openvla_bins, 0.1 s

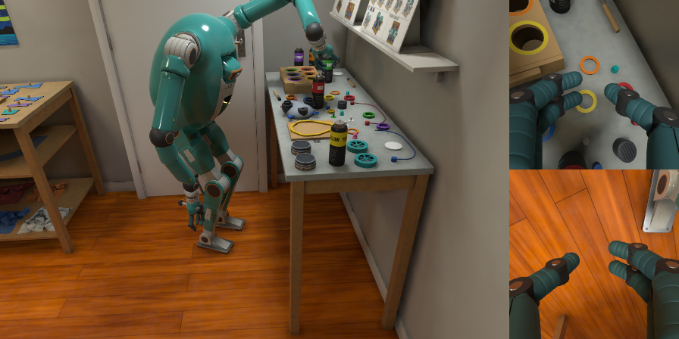R -276 268 1743, 3 86 50, 31 -49 81, 30, tips 0 -24 145, 12 23 147, -12 23 147. L 338 -471 1661, 42 35 84, 88 5 -46, 22, tips 0 19 144, 12 -20 146, -12 -20 146. Base. Camera 1435, -4 -86 -51

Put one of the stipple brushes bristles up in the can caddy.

128 128 128 128 128 128 59 128 128 128 128 128 128 128 128 128 138 124 145 122 124 124 31 128 121 126 128 133 126 128 133 126 128 128 128
